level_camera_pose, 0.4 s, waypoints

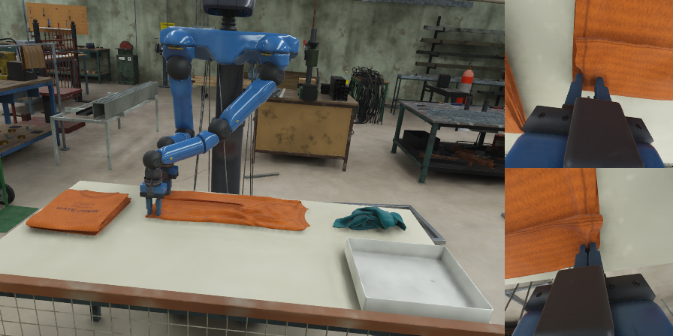R -346 716 1569, 0 100 0, -100 0 7, 6. L -353 715 1359, 0 100 0, 100 0 -8, 26. Base. Camera 736, 2 35 94, 100 -6 0
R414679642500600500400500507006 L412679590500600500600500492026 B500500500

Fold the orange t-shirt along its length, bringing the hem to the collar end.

R413679642500600500400500507004 L409677590500600499600500492054
